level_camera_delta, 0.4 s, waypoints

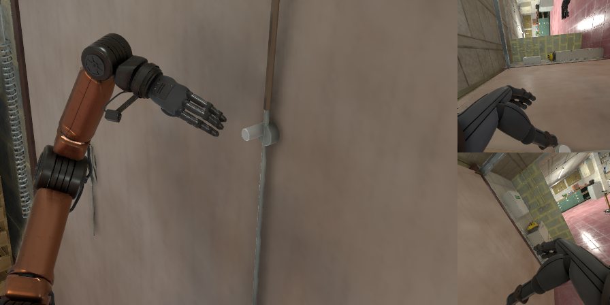R 39 895 506, 90 16 41, 41 2 -91, 81, tips 13 -10 103, 18 89 104, 3 90 105, -11 90 102. L -18 637 1138, 76 64 11, -41 34 85, 70, tips 13 2 104, 18 -81 105, 3 -81 105, -11 -81 102. Camera 2106, 2 52 86, 100 -4 0

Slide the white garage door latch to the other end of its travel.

done
